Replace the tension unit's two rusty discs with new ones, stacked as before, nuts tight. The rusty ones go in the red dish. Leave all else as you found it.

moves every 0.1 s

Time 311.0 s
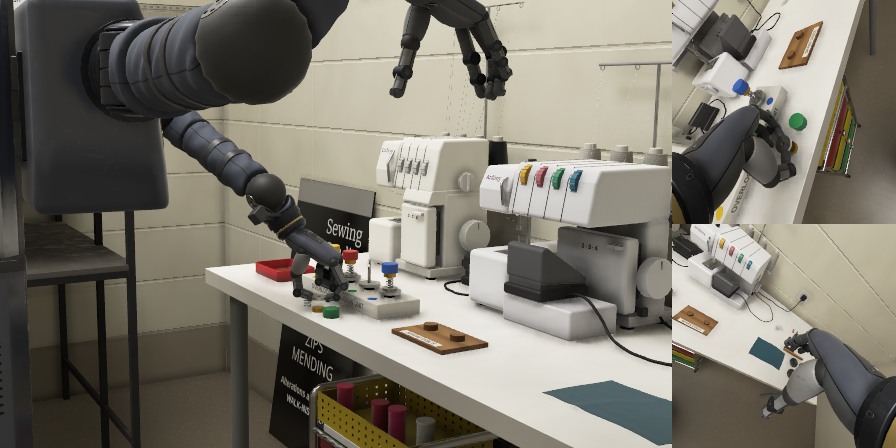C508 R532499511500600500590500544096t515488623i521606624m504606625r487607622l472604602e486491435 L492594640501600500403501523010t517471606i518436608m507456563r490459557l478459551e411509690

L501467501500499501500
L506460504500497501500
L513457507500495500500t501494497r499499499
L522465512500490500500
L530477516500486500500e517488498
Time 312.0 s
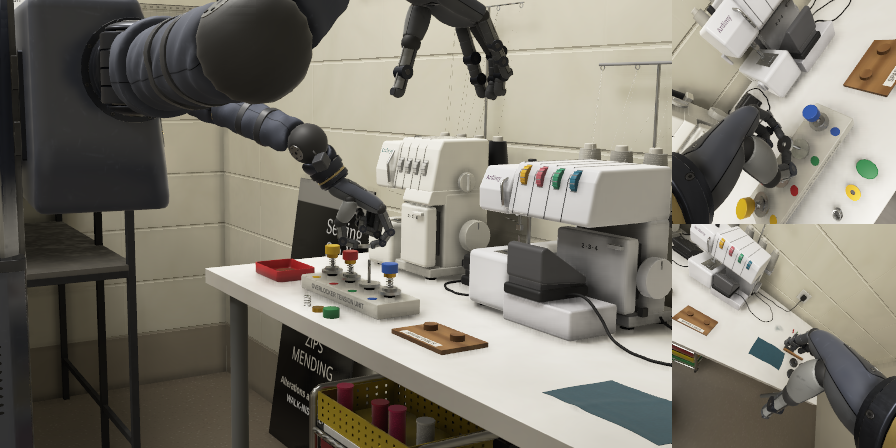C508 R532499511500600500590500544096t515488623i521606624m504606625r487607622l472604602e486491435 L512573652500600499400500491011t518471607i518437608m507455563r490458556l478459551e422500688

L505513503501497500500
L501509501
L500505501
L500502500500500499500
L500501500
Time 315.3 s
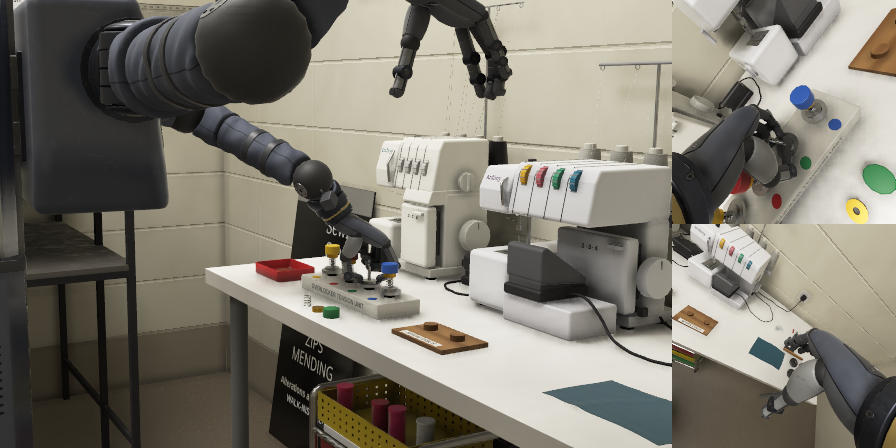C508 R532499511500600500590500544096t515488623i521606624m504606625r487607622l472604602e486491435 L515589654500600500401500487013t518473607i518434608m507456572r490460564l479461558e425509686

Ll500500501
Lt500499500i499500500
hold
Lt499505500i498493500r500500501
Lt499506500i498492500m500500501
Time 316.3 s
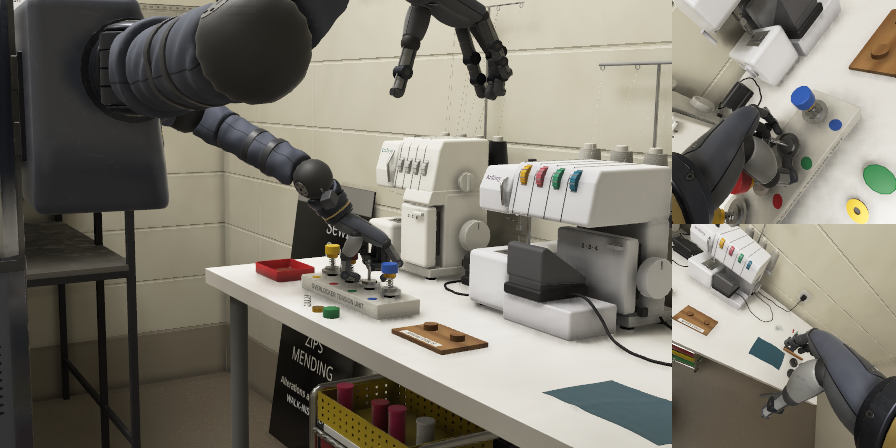C508 R532499511500600500590500543096t515488623i521606624m504606625r487607622l472604602e486491435 L515588654500600500401500487022t516478606i517427608m507456574r490460566l479461560e425509686

L500482500e498487503
L499476500e498484503
L499472500e496486503
L494474499500502500500e492486504
L485482498500505500500e484489506
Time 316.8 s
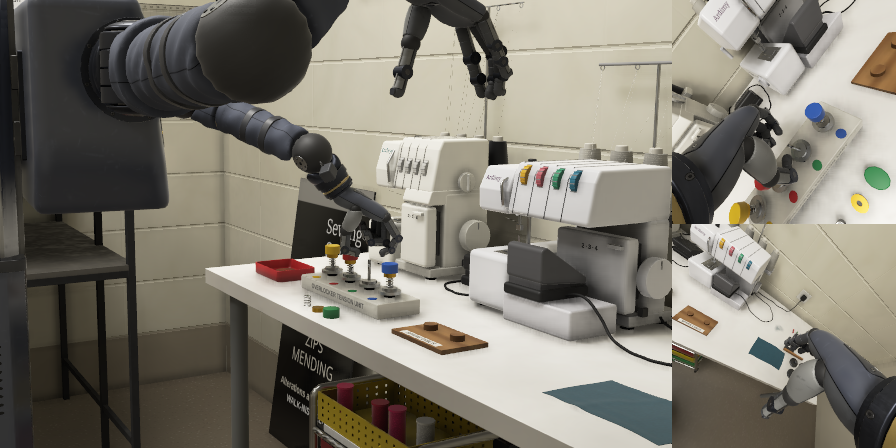C508 R532499511500600500590500544096t515488623i521606624m504606625r487607622l472604602e486491435 L514576654501600500401501488021t517478606i517429608m507456574r490460566l479461560e422501688

L476490496500509501500
L468496495500512501500
L462501495500514500500
L459505494499515500500
L462513494499514500500
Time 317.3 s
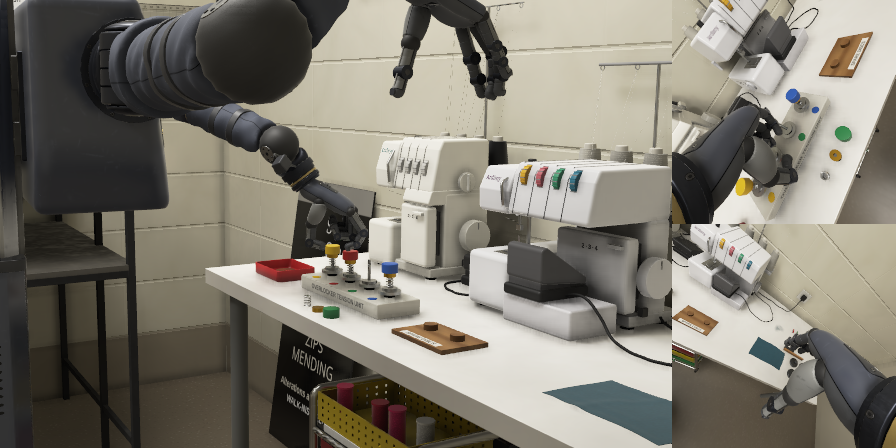C508 R532499511500600500590500544096t515488623i521606624m504606625r487607622l472604602e486491435 L497574651500600500400500510021t517478606i517429608m507456574r490460566l479461560e406499691

L470523495500511500500
L480529497500507501500
L490529498500504501500
L496525499e503507500
L498518500e505506499
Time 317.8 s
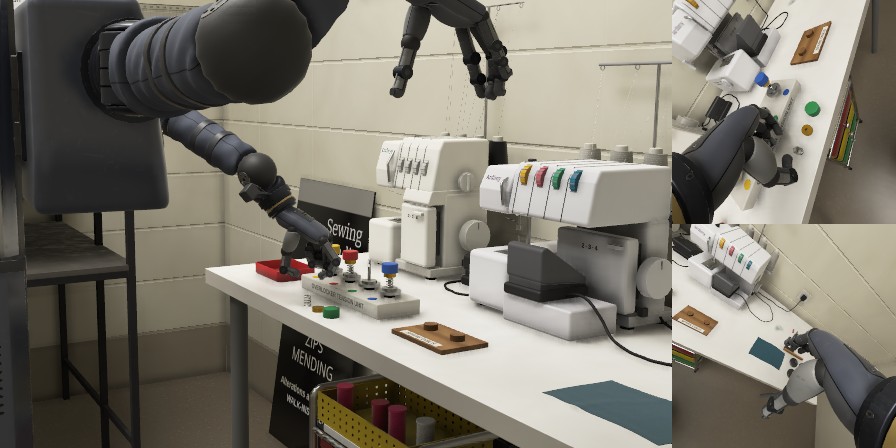C508 R532499511500600500590500543096t515488623i521606624m504606625r487607622l472604602e486491435 L487586649500600500402500522021t517478606i517429608m507456574r490460566l479461560e401503691

L499511500e504504499
L500506500
L500503500
hold
hold
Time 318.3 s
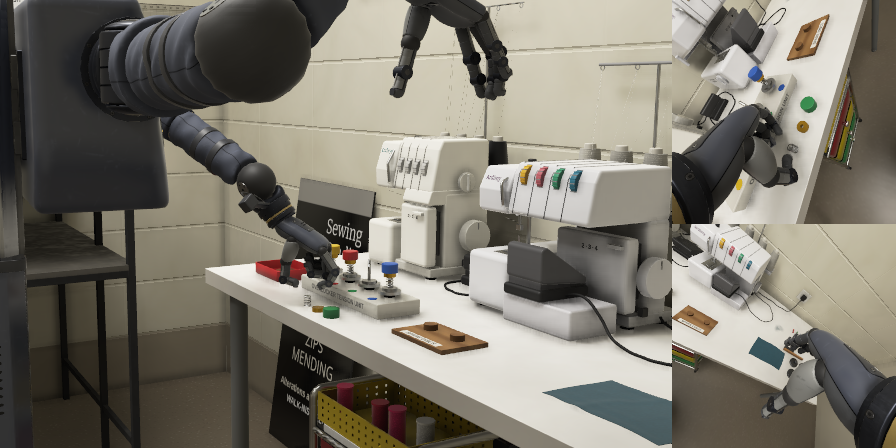C508 R532499511500600500590500543096t515488623i521606624m504606625r487607622l472604602e486491435 L487591649500600500402500522021t517478606i517429608m507456574r490460566l479461560e403505691

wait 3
L499503500
L499506499
L499511499
L499514499
L499514500
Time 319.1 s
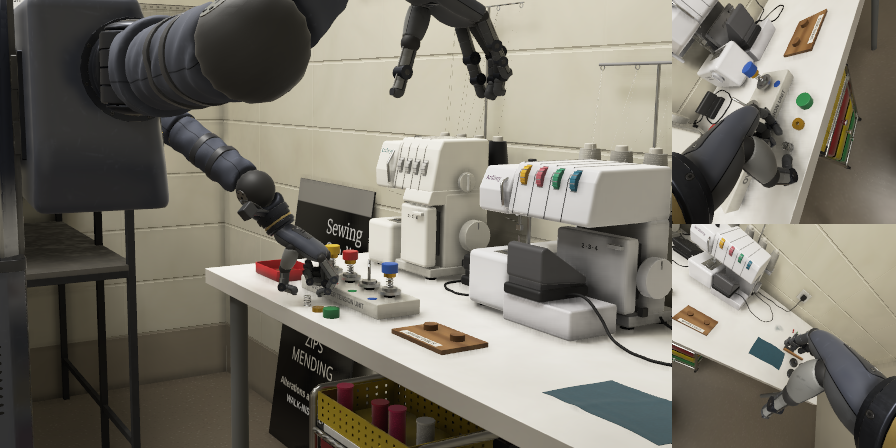C508 R532499511500600500590500544096t515488623i521606624m504606625r487607622l472604602e486491435 L486595649500600500402500522021t517478606i517429608m507456574r490460566l479461560e403507691

L500510500
L500506500
L500503500
L500502500
hold
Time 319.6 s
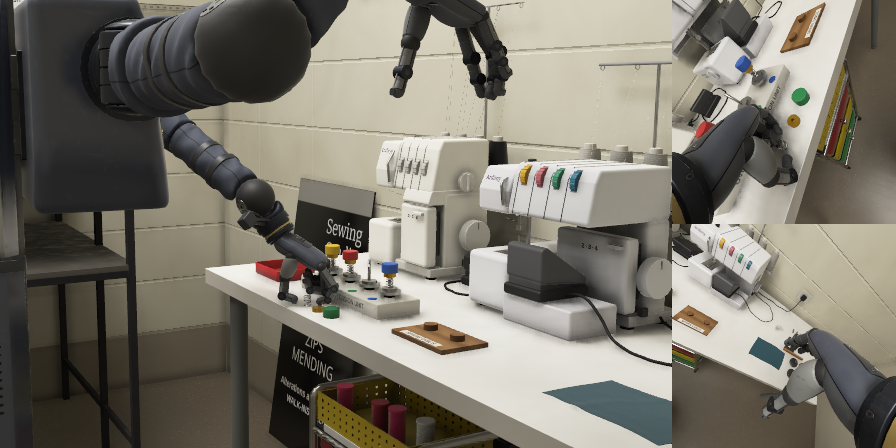C508 R532499511500600500590500544096t515488623i521606624m504606625r487607622l472604602e486491435 L486599649500600500402500522021t517478606i517429608m507456574r490460566l479461560e404509690

hold
hold
Lt501496500i501505500
hold
Li501505500
Lt500498500i500505500
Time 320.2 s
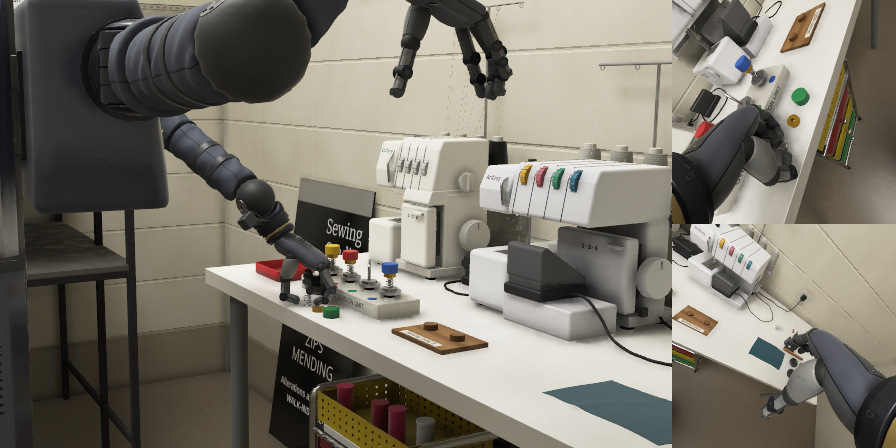C508 R532499511500600500590500544096t515488623i521606624m504606625r487607622l472604602e486491435 L486599649500600500402500522014t517474607i518434608m507456574r490460566l479461560e404509690

Lt500498500i500505500
Lt500497500i500505500
Lt500497500i501505500
Lt500496500i501505500
Lt500496500i501505500
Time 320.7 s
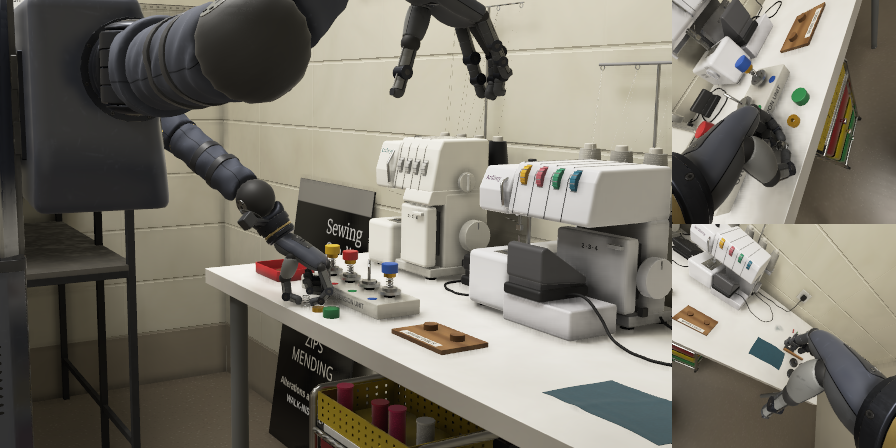C508 R532499511500600500590500544096t515488623i521606624m504606625r487607622l472604602e486491435 L486599649500600500402500522007t517470607i518441608m507456574r490460566l479461560e404509690

Lt500496500i500505500
Lt500500499i500501499
Lt501498498i501503498m500500499r500500499l500500499
Lt501497498i501503497m500500497r500500497l500500497
Lt501496498i501504498
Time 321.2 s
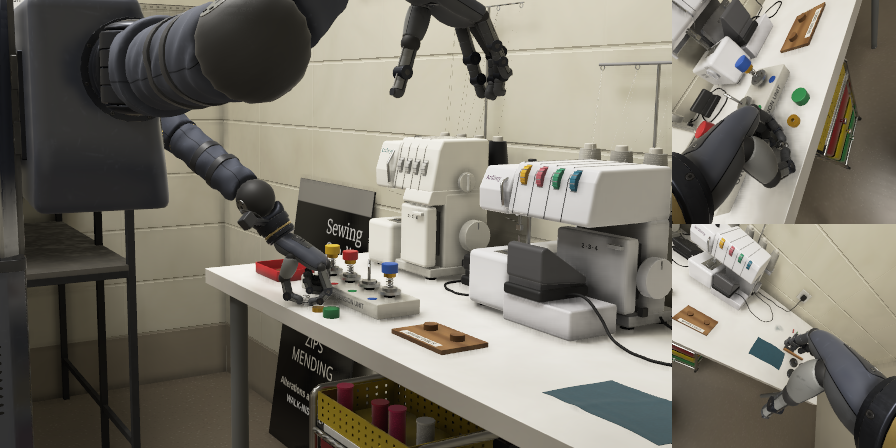C508 R532499511500600500590500544096t515488623i521606624m504606625r487607622l472604602e486491435 L486599649500600500402500522003t518468606i519443608m507456572r490460565l479461558e404509690

Lt500497499i501505498m500500497r500500497l501500497
Lm500500497r500500497
Lm500500497l501499498
Li500505497m500500497r500500497l500500498
Lt499499499i500505498m500500497r500499498l500499498
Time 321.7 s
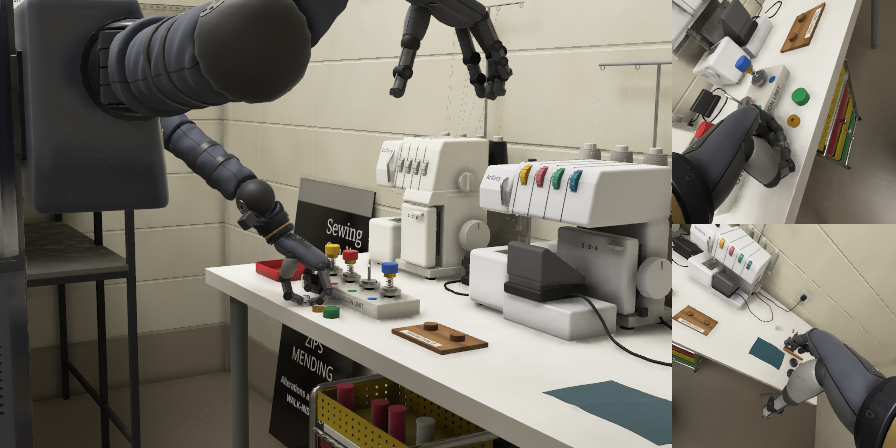C508 R532499511500600500590500544096t515488623i521606624m504606625r487607622l472604602e486491435 L486599649500600500402500522003t518467607i519443608m507456567r490460560l479460554e404509690

L500499500t499500499i500504498
L500496500m499500500r500498500l500499500
L500492500m500500502l500500501
L500488500m500500502
L500482501
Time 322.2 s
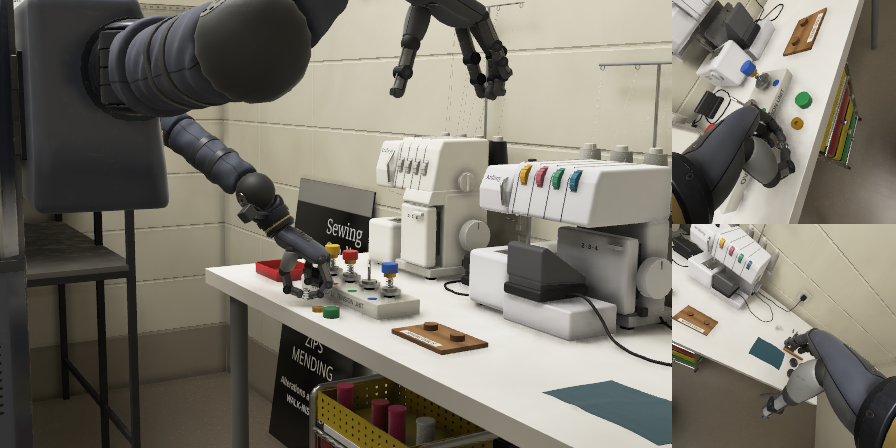C508 R532499511500600500590500544096t515488623i521606624m504606625r487607622l472604602e486491435 L486595649500600500402500522003t518468606i518443608m507456567r490458560l478460554e403508691

L501475500
L506470501499498500500
L515468502499495500500
L525472504500491500500e515490500
L535479504500488500500e526495498
